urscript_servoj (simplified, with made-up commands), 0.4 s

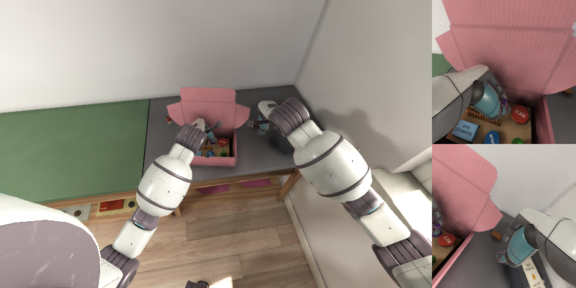R joints 42 28 -46 114 15 -78 42, 665 -32 154, 17 4 -98, 96 20 17, 15, tips 22 33 153, 23 83 154, 9 54 93. L joints 12 12 -12 116 -5 -74 69, 636 171 59, 33 -38 -86, -74 -67 1, 3, tips 21 -41 153, 24 -73 154, 9 -56 78. Torso joints 558. Base. Camera 115 18 710, 59 15 -79, 25 -97 0
right: servoj([0.7405, 0.4970, -0.7975, 1.9983, 0.2551, -1.3621, 0.7319])
right: rq_move(222)
right: set_thumb([0.022, 0.033, 0.153])
right: set_index([0.023, 0.083, 0.154])
right: set_middle([0.009, 0.054, 0.093])
left: servoj([0.2044, 0.2174, -0.2037, 2.0302, -0.0816, -1.2836, 1.1999])
left: rq_move(249)
left: set_thumb([0.021, -0.041, 0.153])
left: set_index([0.024, -0.073, 0.154])
left: set_middle([0.009, -0.056, 0.078])
set_torso([0.558])
set_base([0.000, 0.000, 0.0000])

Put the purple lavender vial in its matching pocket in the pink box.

right: servoj([0.7414, 0.4960, -0.7979, 1.9954, 0.2558, -1.3612, 0.7311])
right: set_middle([0.009, 0.055, 0.093])
left: servoj([0.1968, 0.2149, -0.2044, 2.0154, -0.0867, -1.2627, 1.2021])
left: rq_move(255)
left: set_thumb([0.023, -0.050, 0.151])
left: set_index([0.025, -0.065, 0.152])
set_base([0.000, 0.000, 0.0001])
